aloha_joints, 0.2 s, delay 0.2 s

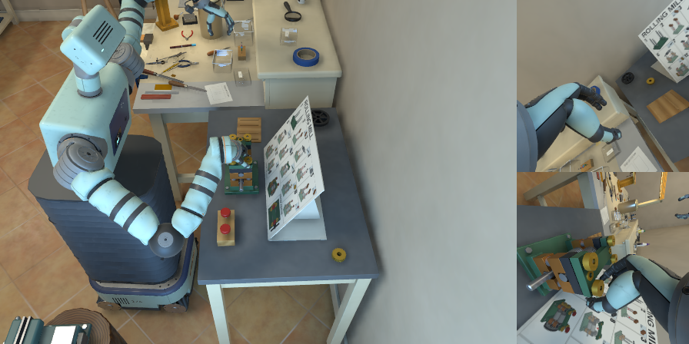R joints 60 41 -38 111 89 -79 -20, 514 -30 165, 52 8 -85, -16 99 0, 23, tips 13 14 104, 13 64 105, 5 36 62. L joints 114 118 -70 123 128 -100 74, 397 393 383, 0 0 -100, -98 -18 0, 48, tips 13 -9 104, 17 -69 106, 4 -70 105. Torso joints 204. Base. Camera 585 -910 1113, -3 66 -75, 100 4 0
[1.983, 2.059, -1.229, 2.146, 2.232, -1.747, 1.286, 0.60, 0.013, -0.009, 0.104, 0.017, -0.069, 0.106, 0.004, -0.070, 0.105, 1.056, 0.722, -0.662, 1.945, 1.562, -1.372, -0.357, 0.29, 0.013, 0.014, 0.104, 0.013, 0.064, 0.105, 0.005, 0.036, 0.062, 0.204, 0.000, 0.000, 0.000]

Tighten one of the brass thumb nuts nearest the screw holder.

[1.983, 2.059, -1.229, 2.146, 2.232, -1.748, 1.286, 0.60, 0.013, -0.009, 0.104, 0.017, -0.069, 0.106, 0.004, -0.070, 0.105, 1.054, 0.722, -0.662, 1.945, 1.561, -1.371, -0.358, 0.20, 0.013, 0.019, 0.105, 0.013, 0.058, 0.105, 0.005, 0.036, 0.062, 0.204, 0.000, 0.000, 0.000]
